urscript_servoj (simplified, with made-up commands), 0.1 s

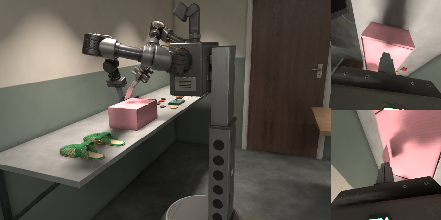R joints 119 5 -114 130 -71 -25 121, 502 -67 253, 61 9 -78, -79 -2 -62, 0. L joints 106 31 -104 113 -57 13 87, 488 105 221, 0 -37 -93, 100 1 -1, 0. Torso joints 772. Base. Camera -411 1443 522, 40 -88 -24, -91 -40 -3
right: servoj([2.0843, 0.0942, -1.9851, 2.2674, -1.2476, -0.4377, 2.1070])
right: rq_move(255)
left: servoj([1.8487, 0.5399, -1.8238, 1.9707, -0.9945, 0.2252, 1.5105])
left: rq_move(255)
set_torso([0.772])
set_base([0.000, 0.000, 0.0000])

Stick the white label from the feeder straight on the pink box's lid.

right: servoj([2.0765, 0.0866, -1.9880, 2.2666, -1.2480, -0.4420, 2.1134])
set_base([0.000, 0.000, 0.0001])
